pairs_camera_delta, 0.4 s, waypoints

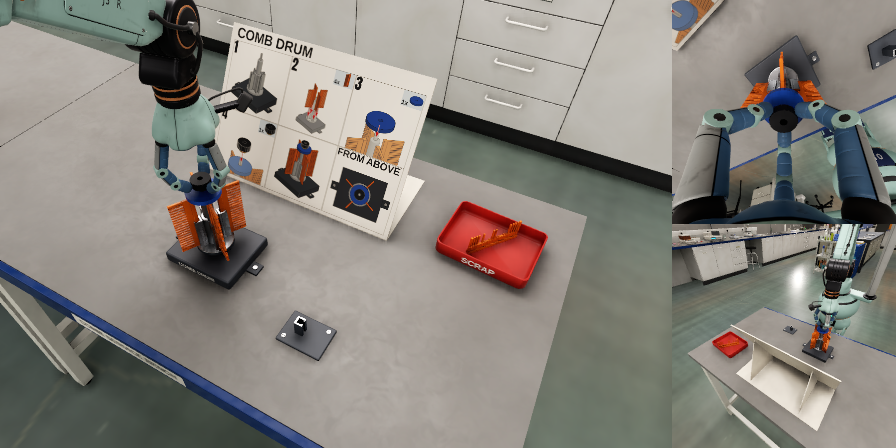R -213 -70 778, 0 68 73, -3 73 -68, 29, tips 0 -23 146, 19 12 146, -19 12 146. Base. Camera 704, 1 -68 -73

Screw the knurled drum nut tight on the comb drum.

position x=+0 y=+1 z=+0 rotation rx=+0.1 ry=-25.5 rz=-26.9 grip=+5 thumb thumb_x=+0 thumb_y=-2 thumb_z=+1 index index_x=+3 index_y=+1 index_z=+1 middle middle_x=-4 middle_y=+2 middle_z=+1
